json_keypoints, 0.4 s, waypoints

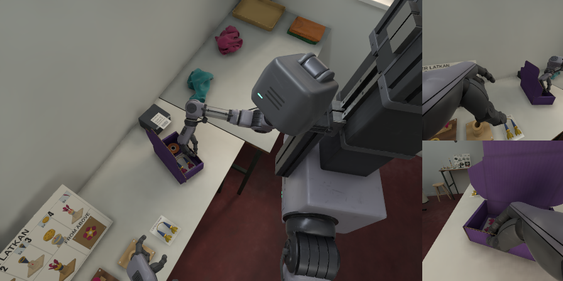R 388 -244 55, -47 40 -79, 65 76 0, 0, tips 15 38 124, 21 52 125, 5 52 125, -11 52 122, -29 51 109. L 440 232 290, -8 -64 -76, -87 41 -25, 51, tips 15 -1 125, 25 -91 126, 5 -43 74, -11 -40 66, -27 -37 59. Base. Camera 302 340 1243, 1 -49 -87, -99 -15 7
{"right": {"points": [444.6, -292.2, 149.3, 381.9, -251.7, 54.8, 394.9, -236.6, 54.7], "thumb": [14.8, 38.3, 124.0], "index": [20.8, 51.6, 125.0], "middle": [5.0, 52.2, 124.7], "ring": [-11.2, 51.6, 121.6], "little": [-28.9, 51.2, 109.5]}, "left": {"points": [450.2, 309.4, 381.5, 409.3, 246.7, 281.2, 471.3, 217.5, 299.3], "thumb": [14.9, -1.4, 124.5], "index": [24.6, -91.5, 125.9], "middle": [5.0, -43.0, 74.4], "ring": [-11.3, -39.8, 65.8], "little": [-27.0, -37.5, 59.3]}, "base": [0.0, 0.0, 0.000]}

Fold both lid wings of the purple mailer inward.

{"right": {"points": [430.3, -274.6, 149.8, 376.7, -222.7, 55.3, 392.5, -210.4, 55.2], "thumb": [16.8, 51.1, 119.9], "index": [19.8, 45.8, 122.1], "middle": [5.0, 49.8, 123.6], "ring": [-11.2, 49.2, 120.4], "little": [-28.3, 50.2, 108.8]}, "left": {"points": [450.8, 309.8, 381.1, 410.1, 247.1, 280.9, 471.8, 218.0, 298.8], "thumb": [14.9, -1.2, 124.5], "index": [24.0, -91.7, 125.9], "middle": [5.0, -43.0, 74.5], "ring": [-11.5, -39.9, 65.5], "little": [-27.2, -37.1, 59.3]}, "base": [-0.3, -0.3, 0.000]}
